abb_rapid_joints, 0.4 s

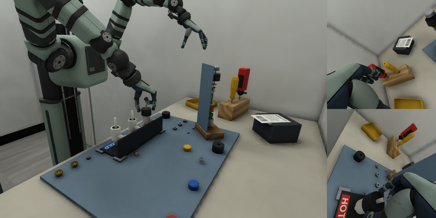R joints 154 32 9 127 4 -3 -54, 451 -186 107, 0 0 -100, 77 63 0, 27, tips 13 12 105, 12 67 106, 5 36 62, -8 34 55. L joints 158 4 27 87 30 -34 -6, 570 114 319, 0 0 -100, -100 0 0, 81, tips 13 10 103, 18 -89 104, 3 -89 105, -11 -90 102. Torso joints 650. Base. Camera 691 -817 352, -25 91 -34, 96 27 2
T_ROB_R: MoveAbsJ [153.6,32.2,8.7,126.8,3.6,-2.7,-54.1], vmax, fine, tool0;
T_ROB_R: g_MoveTo 27.3;
T_ROB_R: Set_thumb [12.5,11.9,104.6];
T_ROB_R: Set_index [12.3,67.2,105.7];
T_ROB_R: Set_middle [5.4,36.4,61.9];
T_ROB_R: Set_ring [-8.2,33.9,55.2];
T_ROB_L: MoveAbsJ [158.4,3.9,26.8,86.8,30.1,-34.1,-6.3], vmax, fine, tool0;
T_ROB_L: g_MoveTo 80.6;
T_ROB_L: Set_thumb [12.6,10.3,103.3];
T_ROB_L: Set_index [17.8,-89.0,104.3];
T_ROB_L: Set_middle [3.3,-89.5,105.3];
T_ROB_L: Set_ring [-10.6,-90.1,102.1];
Set_torso [650.1];
Set_base [0.0,0.0,0.0];

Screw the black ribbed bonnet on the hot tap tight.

T_ROB_R: MoveAbsJ [143.5,30.7,8.2,107.4,-9.8,-41.1,-93.2], vmax, fine, tool0;
T_ROB_R: g_MoveTo 27.5;
T_ROB_R: Set_thumb [12.5,12.4,104.6];
T_ROB_R: Set_index [12.2,67.2,105.8];
T_ROB_R: Set_middle [5.4,36.5,61.8];
T_ROB_R: Set_ring [-7.9,33.8,54.7];
